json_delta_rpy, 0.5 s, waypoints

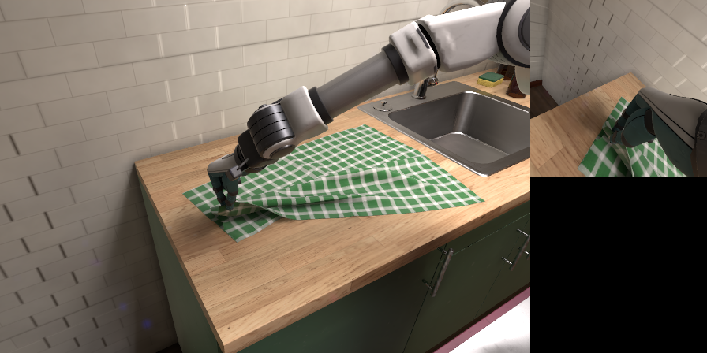R 779 428 66, 1 1 -100, 95 31 1, 0, tips 16 39 126, 19 52 126, 6 45 63, -10 43 56. Camera 214 649 555, 72 -40 -57, -49 -87 0

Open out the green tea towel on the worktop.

{"arm": {"position": {"x": -84.0, "y": 21.5, "z": 46.9}, "rotation": {"roll": 0.0, "pitch": 1.0, "yaw": -5.8}, "thumb": {"thumb_x": 1.2, "thumb_y": 21.8, "thumb_z": -8.1}, "index": {"index_x": 1.7, "index_y": -17.7, "index_z": -7.8}, "middle": {"middle_x": 0.0, "middle_y": 0.0, "middle_z": -0.1}, "ring": {"ring_x": 0.0, "ring_y": 0.0, "ring_z": -0.1}}}
